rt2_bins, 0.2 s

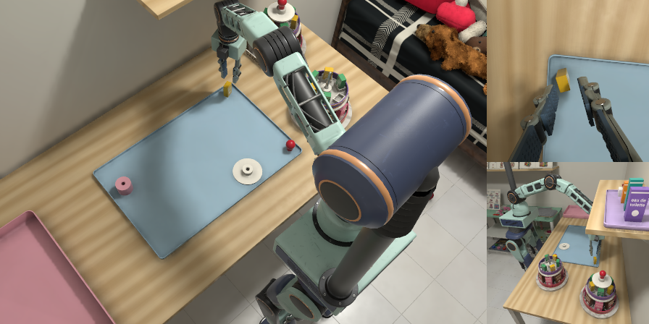R 663 -176 115, 0 -2 -100, -94 -35 1, 32. Base. Camera -136 499 1374, 36 -34 -87, -66 -75 2

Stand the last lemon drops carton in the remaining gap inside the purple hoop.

0 131 131 116 130 129 130 196 128 128 128
